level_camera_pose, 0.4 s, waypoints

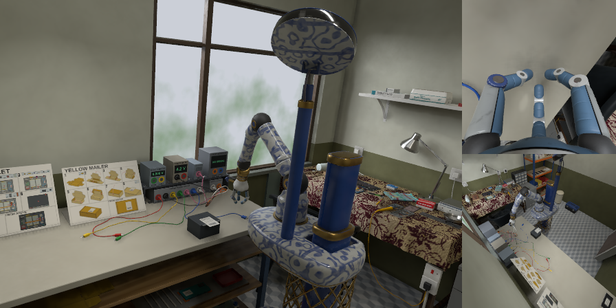R 115 783 1878, -1 98 22, 83 -11 55, 24, tips 0 -20 147, 17 10 146, -17 10 146. Base. Camera 818, 2 26 97, 100 -9 0
R529696720499598522583489555024t500500500i500500500m500500500 B500500500

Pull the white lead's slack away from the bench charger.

R530689733495596528578486561024i500501500
